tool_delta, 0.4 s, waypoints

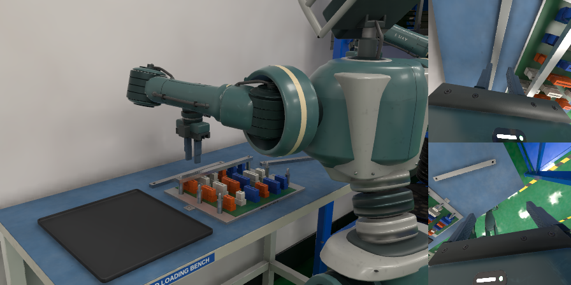R 483 211 1336, 0 100 0, 94 0 35, 110. L -63 421 1229, 1 100 0, 69 -1 -72, 32. Base. Camera 483, 0 29 96, 100 -1 0

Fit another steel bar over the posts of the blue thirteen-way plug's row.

R500500500 L498485509501500500500
